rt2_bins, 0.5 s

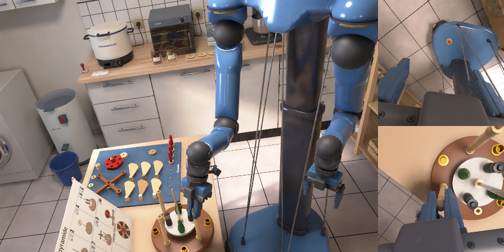R 547 -62 167, 31 1 -95, 4 -100 0, 14. L 220 235 126, 0 0 -100, 0 -100 0, 94. Base. Camera 1005 470 1008, -56 -60 -57, -65 75 -14

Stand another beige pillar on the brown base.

0 128 128 127 128 128 128 186 128 128 128 128 128 128 0 128 128 128
